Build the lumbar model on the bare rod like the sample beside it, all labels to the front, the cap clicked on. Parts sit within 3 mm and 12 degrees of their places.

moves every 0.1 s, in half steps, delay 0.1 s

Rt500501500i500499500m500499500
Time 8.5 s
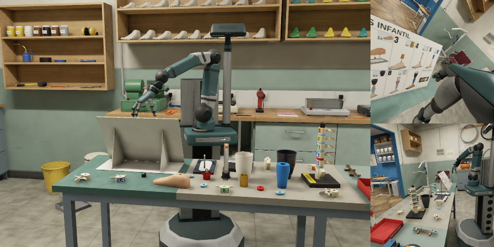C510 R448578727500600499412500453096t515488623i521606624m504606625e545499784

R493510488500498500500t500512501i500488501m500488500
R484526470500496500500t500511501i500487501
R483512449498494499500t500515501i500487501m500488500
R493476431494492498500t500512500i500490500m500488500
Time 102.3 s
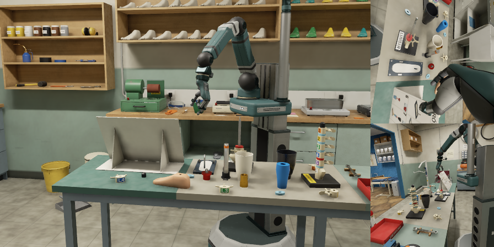C510 R514561672448581528546554430033t515514624i515580626m507543574e567458736

B564503545
B564503545
B562503542
B558502540
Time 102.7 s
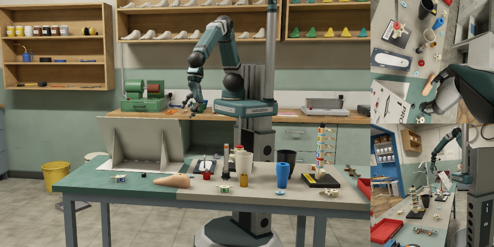C510 R504561648445581521555554437033t515514624i515580626m507543574e547458719

B551502535
B541502531
B531501523
B520501513
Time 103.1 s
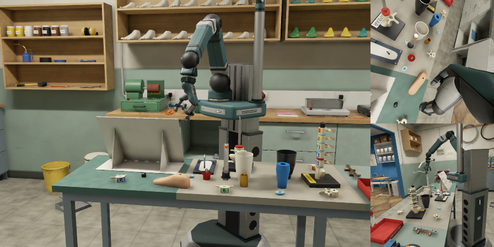C510 R498561630443581515562554443033t515514624i515580626m507543574e535458706

R499498502 B509501505
hold
hold
R501500502
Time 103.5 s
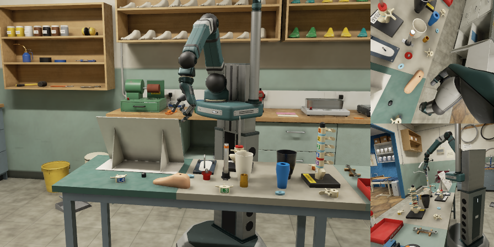C510 R496561627443581515562554444033t515514624i515580626m507543574e533458705

hold
hold
hold
hold
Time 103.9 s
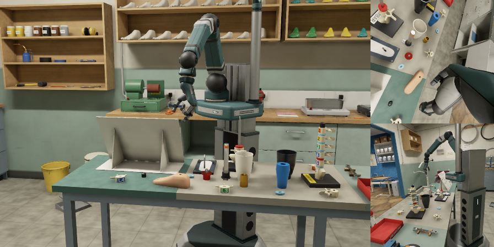C510 R497561627443581514563554444033t515514624i515580626m507543574e534458705

hold
R476518505500506500500t501496500i500504500
R449536510500510500500t501495500i500505500
R428552513500516500500
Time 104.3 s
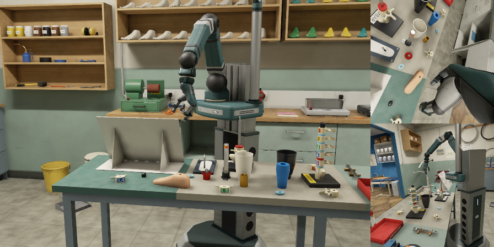C510 R494564628443581516561555442035t515512624i515582626m507543574e531459703

R416562516500518500500
R412566518500518500500t500499500
R409566520500518500500
R409566520500518500500
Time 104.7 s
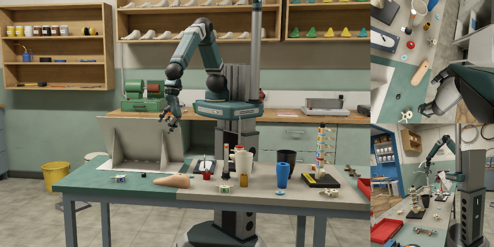C510 R479575631445581523554555436040t516509624i515585626m507543574e523464698

R409566520498518501500
R409566520498518501500
R409566520500518500500
R409566520500516500500
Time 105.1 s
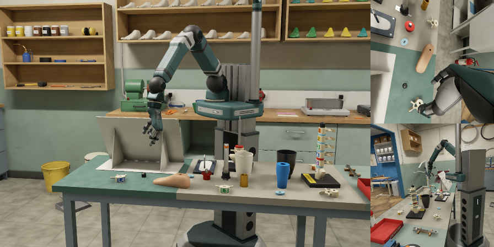C510 R459590635449581530544554429040t515509624i515585626m507543574e511474692

R408566517499516502500
R410564518499514502500
R409566520499514502500
R409566520499514502500
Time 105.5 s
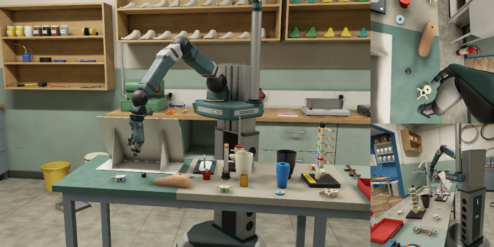C510 R439605639453581536535555424040t515509624i515585626m507543574e497489689

R413564519499514502500
R425554516499510502500
R442542513499508502500
R467522505
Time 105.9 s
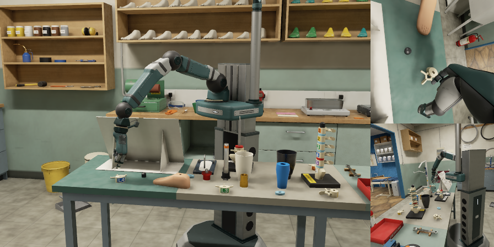C510 R420619644458581541527555421040t515509624i515585626m507543574e484509689

R489506503
hold
hold
hold
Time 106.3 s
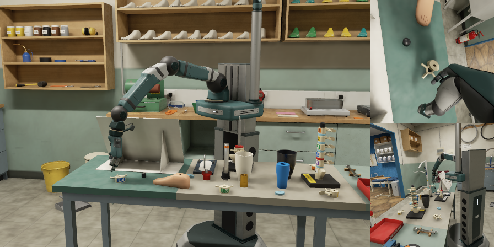C510 R417621645458581541526555420040t515509624i515585626m507543574e484510689

hold
hold
R510500495503518490500
R518502488505538483500
R518502487503550482500
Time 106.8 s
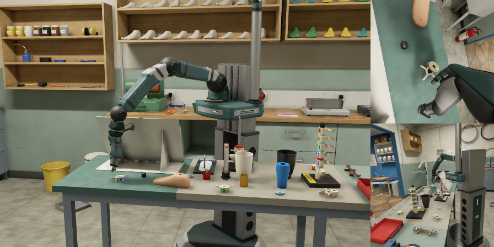C510 R419621644466582546521554419040t515509624i515585626m507543574e484511689

R513502491502558484500
R508502494499562487500
R505504497499564489500
R502504499498564491500
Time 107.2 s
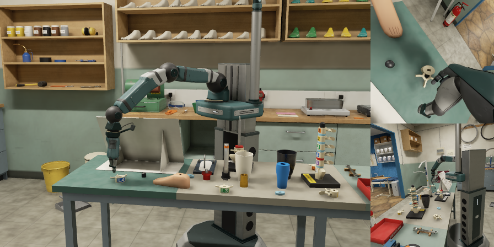C510 R423622642498584555490554417040t515509624i515585626m507543574e483518688

R501504498498564493500
R500504500497564495500
R499506502497564497500
R499510502497562497500
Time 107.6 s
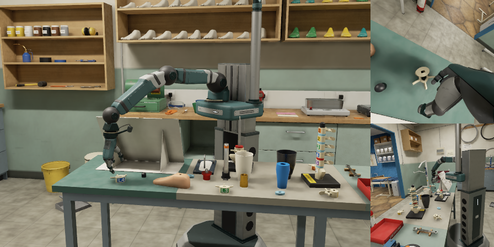C510 R424623642527584547454554430040t515509624i515585626m507543574e481522688

R501516502497558497500
R506524508499538498500
R515530515
R532522520500502500500
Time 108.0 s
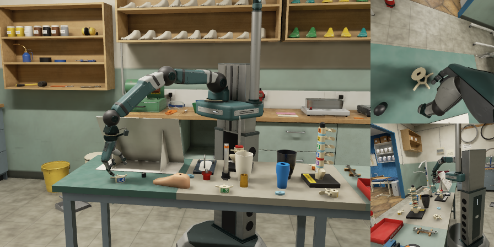C510 R426628643543584534434555449040t515509624i515585626m507543574e480522690

R548506522
R556498514500496500500
R558498502500492500500
R556500487500490500500
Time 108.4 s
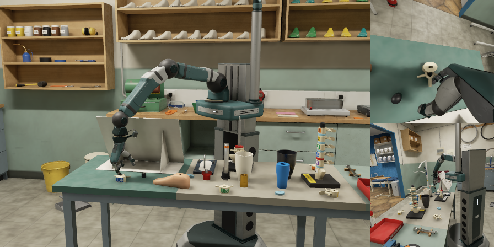C510 R436629646542584534435555447040t515509624i515585626m507543574e482514689

R553500474500488500500
R546500463500488500500
R537500457500488500500
R524500453500490500500
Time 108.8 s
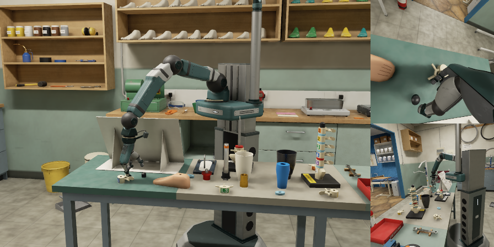C510 R447629640539584538439554442040t515509624i515585626m507543574e487509686

R511500455500494500500
R504500466501496498500
R500500477
R501500490500498500500
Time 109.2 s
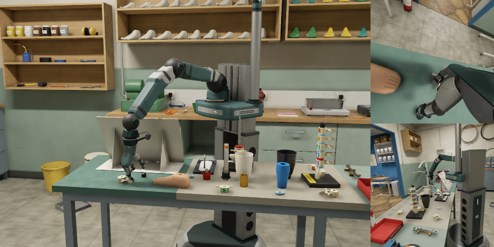C510 R449629631538584540443555439040t515509624i515585626m507543574e490514681

R501494498
R501476504
R498458508497496503500
R478454504490480514500
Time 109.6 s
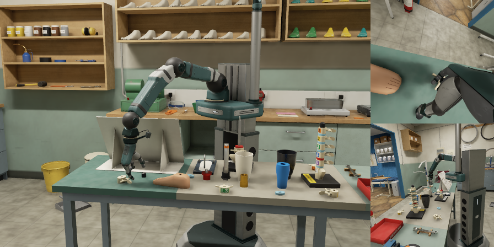C510 R449626631537584540443554438040t515509624i515585626m507543574e491512681

R452464501480466527500
R427488500472472540500
R416508501468486545500
R429524502473496538500
